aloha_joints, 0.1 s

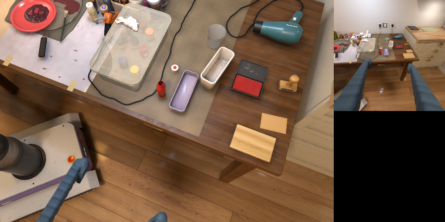R joints 68 47 104 56 62 36, 537 -457 266, 61 46 -65, 57 -82 -6, 190. Torso joints 272. Camera 629 -540 875, 13 35 -93, 93 -38 -2
[1.190, 0.816, 1.816, 0.978, 1.085, 0.634, 1.00, 0.272]

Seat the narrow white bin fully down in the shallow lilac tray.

[1.153, 0.808, 1.796, 0.936, 1.069, 0.590, 1.00, 0.272]
